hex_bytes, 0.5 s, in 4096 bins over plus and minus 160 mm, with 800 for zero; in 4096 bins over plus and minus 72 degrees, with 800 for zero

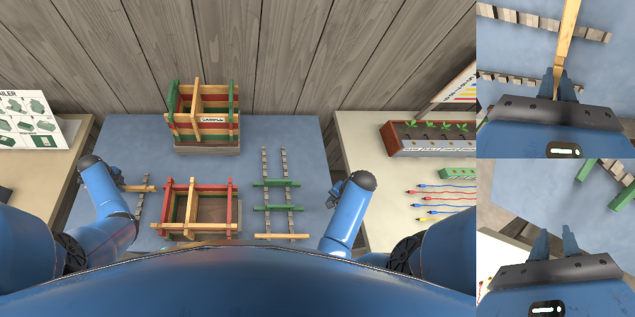R 385 851 248, 0 100 0, -66 0 75, 29. L -508 892 327, 0 100 0, 1 0 100, 14. Base. Head 0 62. Camera 967, 0 88 47, 100 0 0

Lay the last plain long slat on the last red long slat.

8048057FA800800800B257FA8017FC7FD803800FFF3E1970800800800
